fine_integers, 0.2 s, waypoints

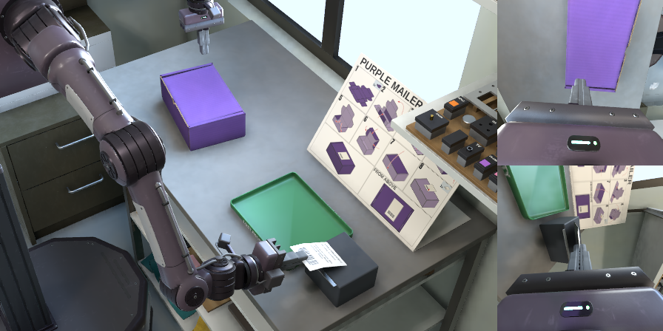R 389 -642 125, 95 -2 -31, 31 0 95, 0. L 565 62 177, -2 -11 -99, -99 16 0, 0. Base. Camera -205 -1352 1282, 39 60 -69, 84 -54 1
38945,-64225,12451,14407,14191,10280,16,56491,6246,17678,19789,-23290,1058,0,0,0,0

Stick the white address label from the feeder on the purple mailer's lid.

37903,-52871,15451,14087,13354,10458,49,56524,6285,17666,19790,-23286,1053,0,-16,-5,-8
